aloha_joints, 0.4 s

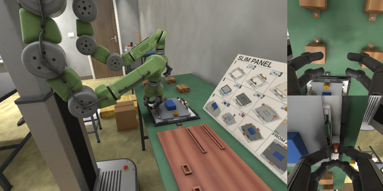R joints -21 -14 23 102 153 133 -28, 369 10 36, -5 37 -93, -99 -12 0, 2, tips 18 -7 145, 18 11 145, -18 4 145, -18 -4 145. L joints 10 -11 50 80 106 164 -77, 460 266 99, 0 0 -100, 99 13 0, 45, tips 19 30 130, 18 -30 130, -18 -30 130, -18 30 130. Torso joints 737. Base. Camera 303 -667 411, 3 91 -42, 99 -7 -8
[0.179, -0.200, 0.872, 1.388, 1.848, 2.860, -1.341, 0.35, 0.019, 0.030, 0.130, 0.018, -0.030, 0.130, -0.018, -0.030, 0.130, -0.018, 0.030, 0.130, -0.364, -0.238, 0.403, 1.786, 2.673, 2.322, -0.486, 0.02, 0.018, -0.007, 0.145, 0.018, 0.011, 0.145, -0.018, 0.004, 0.145, -0.018, -0.004, 0.145, 0.737, 0.000, 0.000, 0.000]

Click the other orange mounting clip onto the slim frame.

[0.180, -0.203, 0.875, 1.390, 1.848, 2.861, -1.342, 0.35, 0.019, 0.031, 0.130, 0.018, -0.030, 0.130, -0.018, -0.030, 0.130, -0.018, 0.030, 0.130, -0.362, -0.240, 0.408, 1.789, 2.672, 2.333, -0.492, 0.00, 0.018, 0.023, 0.125, 0.018, -0.033, 0.114, -0.018, -0.036, 0.112, -0.018, 0.035, 0.113, 0.737, 0.000, 0.000, 0.000]
